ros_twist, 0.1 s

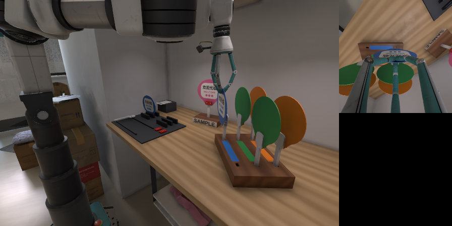R 583 -436 1089, 6 -3 -100, 96 27 5, 0, tips 0 -4 199, 4 3 199, -6 4 199. Base. Camera 5 -786 1209, 61 73 -31, 76 -65 -4

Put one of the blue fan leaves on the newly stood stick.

twist: {linear: {x: 0.022, y: -0.015, z: 0.002}, angular: {x: 0.00, y: 0.00, z: 0.00}}
gripper: {position: 0.009}
thumb: {thumb_x: 0.000, thumb_y: 0.000, thumb_z: 0.000}
index: {index_x: 0.000, index_y: 0.000, index_z: 0.000}
middle: {middle_x: 0.000, middle_y: 0.000, middle_z: 0.000}
cmd_vel: {linear: {x: 0.000, y: 0.000}, angular: {z: 0.00}}
